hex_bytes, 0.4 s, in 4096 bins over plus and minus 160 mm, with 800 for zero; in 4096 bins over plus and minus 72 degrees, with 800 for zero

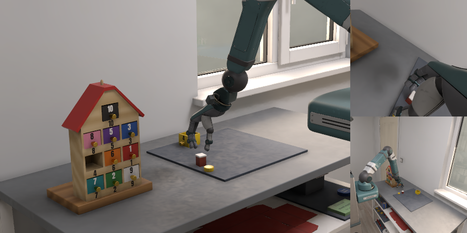R 61 546 1680, -10 97 -21, -63 10 77, 48, tips 15 15 124, 21 78 126, 4 78 126. Base. Camera 638, -1 26 97, 100 3 0

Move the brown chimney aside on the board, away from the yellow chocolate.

68092388C8058698F5821800800800800800800800800800800800800
